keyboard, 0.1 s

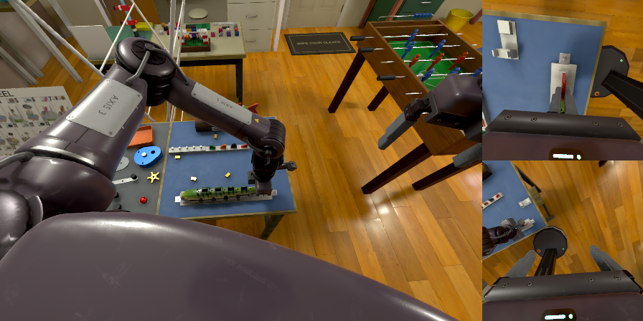R 308 269 181, 0 100 0, 95 0 -30, 110. L 65 644 266, 0 100 -1, 7 0 -100, 5. Base. Head 18 59. Camera 1498, 0 86 51, 100 0 0

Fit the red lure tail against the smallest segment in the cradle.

L> z17
